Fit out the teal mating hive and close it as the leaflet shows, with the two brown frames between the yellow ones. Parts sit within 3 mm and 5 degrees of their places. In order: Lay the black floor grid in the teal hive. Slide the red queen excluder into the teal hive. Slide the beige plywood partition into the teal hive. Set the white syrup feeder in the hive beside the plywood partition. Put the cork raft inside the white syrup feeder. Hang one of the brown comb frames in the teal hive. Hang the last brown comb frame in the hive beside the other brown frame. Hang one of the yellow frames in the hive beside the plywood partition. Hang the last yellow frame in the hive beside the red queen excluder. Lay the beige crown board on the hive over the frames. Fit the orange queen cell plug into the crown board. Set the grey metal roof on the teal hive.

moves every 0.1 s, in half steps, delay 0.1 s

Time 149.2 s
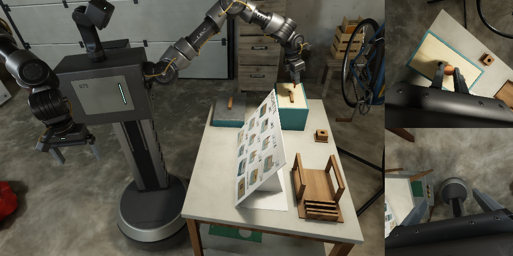C540 R394639382500600500400500497110e345544424 L607665511524597504519500402022e531569513

L495528509
hold
hold
L500498500
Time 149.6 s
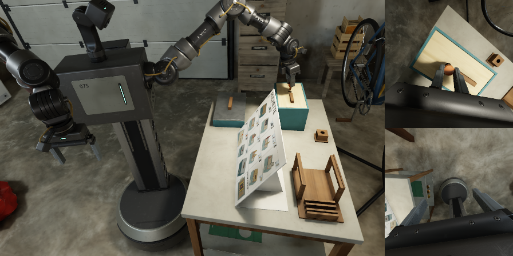C540 R394639382500600500400500497110e345544424 L605671515524597505519500402022e531571516

hold
hold
hold
hold
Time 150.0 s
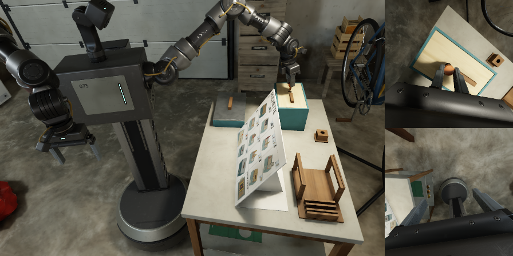C540 R394639382500600500400500497110e345544424 L605670515524597505519500402022e531571516

L500504500
L500510500
L500516500
L500516502
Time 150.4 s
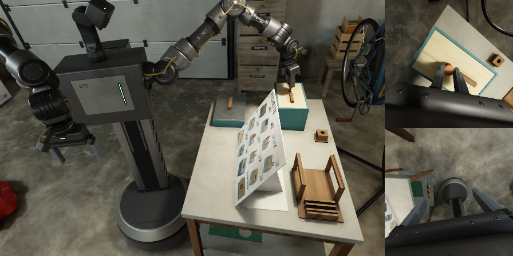C540 R394639382500600500400500497110e345544424 L605672515524597505519500402022e531572516

L500516502
L500514500
L500514500
L500516500
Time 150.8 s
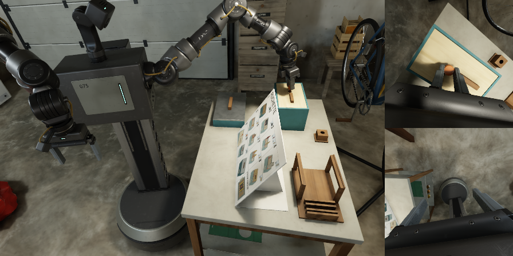C540 R394639382500600500400500497110e345544424 L605675515524597505519500402022e532574517

L500516500
L500516500
L498514500
L498514500
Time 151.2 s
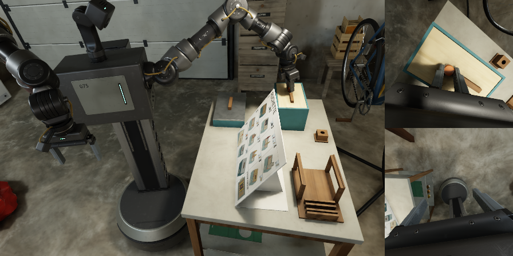C540 R394639382500600500400500497110e345544424 L606678515524597505519500402022e534576517

hold
L500504500
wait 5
L500502500
hold
hold
L500502500500500500511
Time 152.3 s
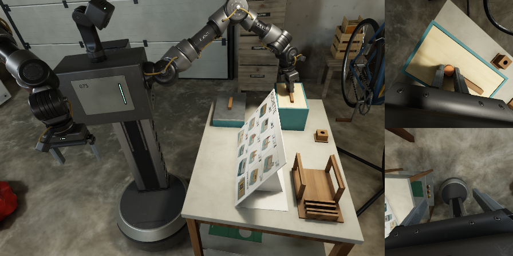C540 R394639382500600500400500497110e345544424 L605679515524597505519500402022e534577517

hold
hold
hold
hold
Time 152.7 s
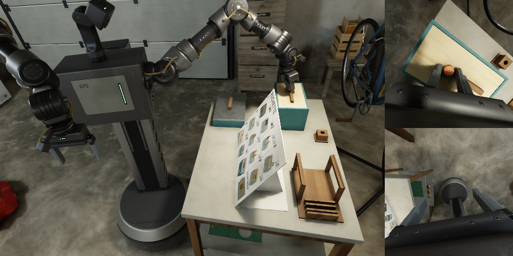C540 R394639382500600500400500497110e345544424 L606680515524597505519500402033e534577517

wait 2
L498484500
L494468501500498500507
L476454504498494502500
L451454509498486502500
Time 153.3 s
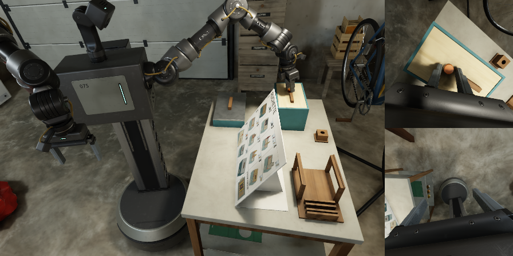C540 R394639382500600500400500497110e345544424 L605676515524597505520500402033e533575517

L419472514494468505500
L397496518493452507500
L383518521491444511500
L381528521491444511500
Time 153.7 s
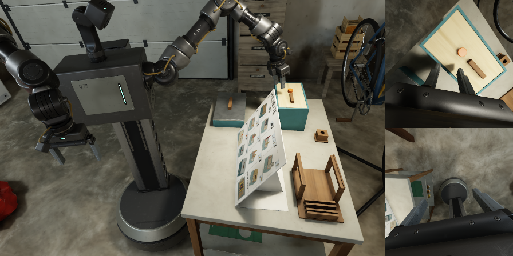C540 R394639382500600500400500497110e345544424 L589672517520598506542497409040e525568522

L379532522491444511500
L379532520491442511500e458490542
L377532520491440511500e471464493
L379532518491438511500e487446449
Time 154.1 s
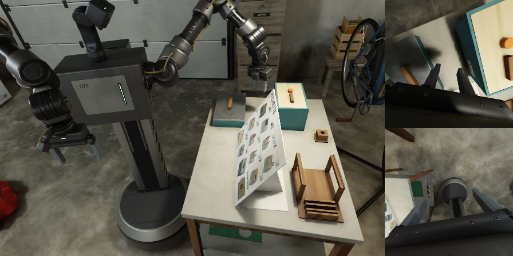C540 R394639382500600500400500497110e345544424 L566678521511599506573496431040e516566532

L377532520491438511500e496450440
L381532517491444509500e496470462
L393530516491456507500e496486484
L407526517493468507500e498496496
